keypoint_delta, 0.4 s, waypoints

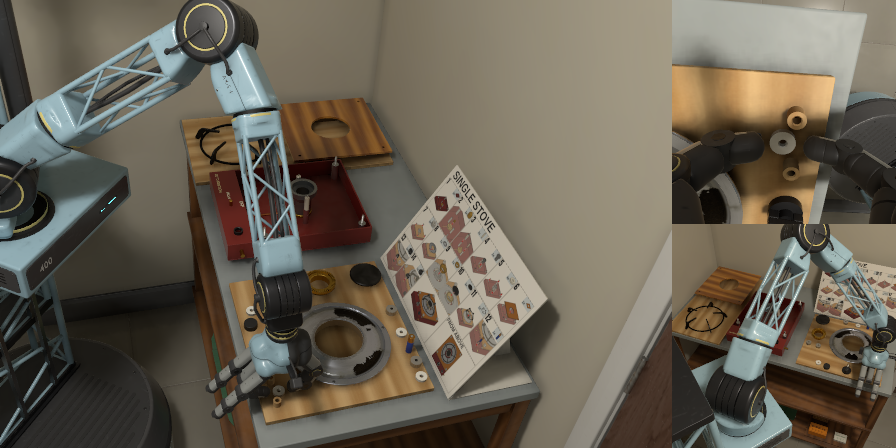R -16 1228 905, 0 100 -1, -95 -1 -30, 33, tips 0 -29 158, 30 125 157, 0 27 161, -30 125 157. Base. Camera 1247, 5 65 75, 100 -8 0

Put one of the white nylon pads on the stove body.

R499500501492499499512501505t500505500i500500500m500494500r500499501 B500500500
